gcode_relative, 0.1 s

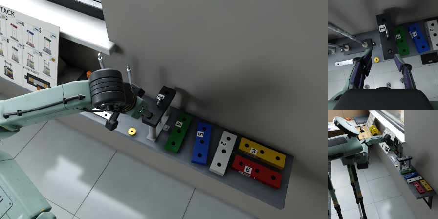R 644 2 193, 45 -9 -89, -33 -94 -7, 59. Base. Camera 262 -176 806, 54 15 -83, 30 -95 2

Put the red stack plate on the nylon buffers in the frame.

G91 G1 X1.1 Y-25.8 Z-3.6 A2.0 B0.9 C-3.7 S59.5
